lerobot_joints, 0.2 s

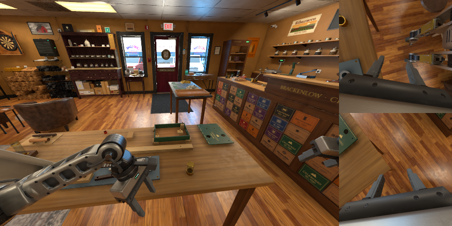R joints 74 76 -69 97 -105 74 30, 502 -441 186, 42 -6 -91, -15 -99 0, 60. L joints 36 49 -43 129 -101 91 -35, 315 125 106, -6 -39 -92, -99 17 0, 59. Torso joints 470. Base. Camera 131 17 514, 88 16 -44, 18 -98 0
{"right_j1.pos": 73.9, "right_j2.pos": 75.9, "right_j3.pos": -68.7, "right_j4.pos": 96.7, "right_j5.pos": -105.4, "right_j6.pos": 74.1, "right_j7.pos": 29.7, "right_grip.pos": 55, "left_j1.pos": 36.2, "left_j2.pos": 49.0, "left_j3.pos": -43.3, "left_j4.pos": 129.3, "left_j5.pos": -101.4, "left_j6.pos": 91.3, "left_j7.pos": -35.4, "left_grip.pos": 54, "t1.pos": 470.1, "forward.pos": 0.0, "left.pos": 0.0, "turn_left.pos": 0.0}

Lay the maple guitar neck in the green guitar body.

{"right_j1.pos": 74.0, "right_j2.pos": 76.1, "right_j3.pos": -68.7, "right_j4.pos": 97.1, "right_j5.pos": -105.5, "right_j6.pos": 74.2, "right_j7.pos": 29.9, "right_grip.pos": 55, "left_j1.pos": 36.1, "left_j2.pos": 49.3, "left_j3.pos": -43.2, "left_j4.pos": 129.7, "left_j5.pos": -101.4, "left_j6.pos": 91.2, "left_j7.pos": -35.3, "left_grip.pos": 54, "t1.pos": 470.1, "forward.pos": 32.5, "left.pos": -1.7, "turn_left.pos": -5.3}
